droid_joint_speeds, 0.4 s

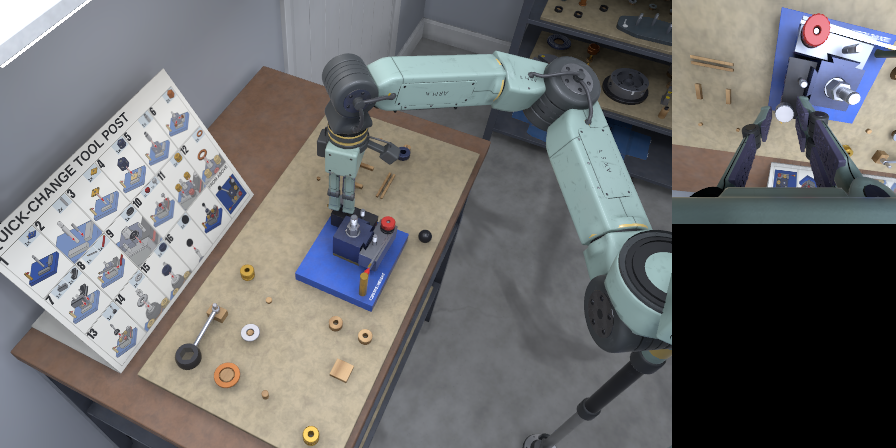R joints 56 105 -77 99 -73 100 -147, 716 -36 111, 0 0 -100, -23 97 0, 31. Torso joints 583. Base. Camera 421 551 906, 28 -53 -80, -87 -48 1

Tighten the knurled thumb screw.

[-0.02, -0.05, 0.04, 0.00, -0.04, 0.05, -0.58, 0.88, 0.000, 0.000, 0.000, 0.000]
